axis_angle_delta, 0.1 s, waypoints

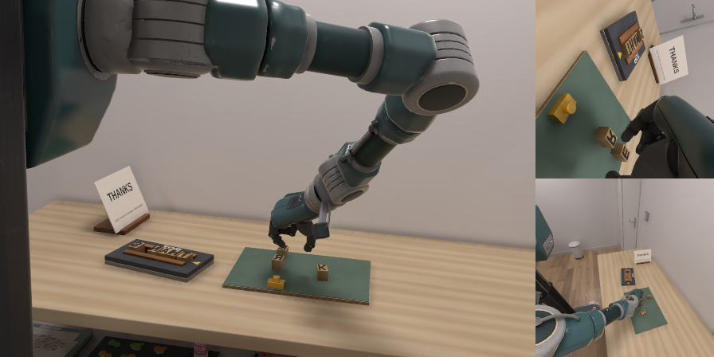R 550 -260 925, 55 -8 -83, 13 99 0, 23, tips 15 21 124, 15 73 125, 6 44 74, -10 40 66, -22 39 59. Base. Camera -622 -398 1363, 95 16 -25, 18 -98 5

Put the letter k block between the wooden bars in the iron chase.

position: 0.2 -4.0 -0.3; rotation: -0.01 0.02 1.00 15.5; gripper: 2.3; thumb: 0.0 0.0 0.0; index: 0.1 -0.1 0.0; middle: 0.0 -0.1 -0.1; ring: 0.0 0.0 0.0; little: 0.0 0.1 -0.1
base: 0.0 0.0 0.0
